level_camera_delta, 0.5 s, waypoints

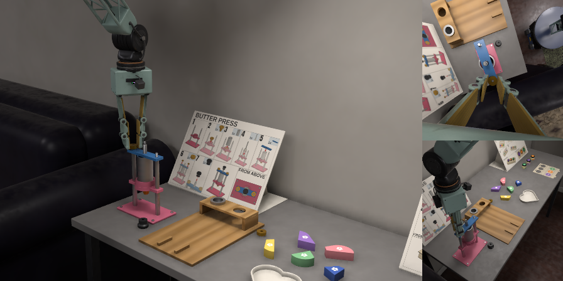R -251 519 1686, 0 100 -1, -93 0 -36, 28. Camera 1539, 0 29 96, 100 -1 0

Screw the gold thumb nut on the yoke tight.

R500500499500594500472
